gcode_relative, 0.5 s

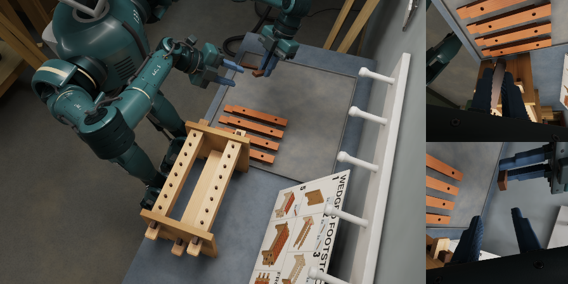R 433 24 1123, 72 39 -58, 37 48 79, 38. L 497 112 1075, -23 -40 -89, 84 -53 2, 13. Base. Camera 663 -594 1863, -24 46 -86, 93 37 -7

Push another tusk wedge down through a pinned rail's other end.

T1 G91 G1 X31.8 Y35.1 Z-14.8 A3.6 B-5.8 C6.0 S37.8
T2 G91 G1 X0.6 Y-8.6 Z9.1 A-1.1 B1.8 C3.4 S0.0
